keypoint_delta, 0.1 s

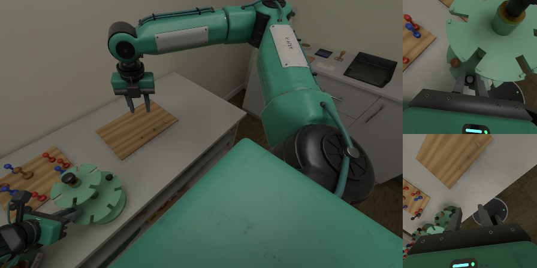R -205 373 415, -11 99 -1, 97 11 20, 39. L -402 560 134, 11 82 57, 98 0 -19, 22. Base. Camera 680, 0 78 63, 100 0 0

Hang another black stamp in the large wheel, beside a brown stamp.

R500500500 L501500500514501497484501502 B500500500
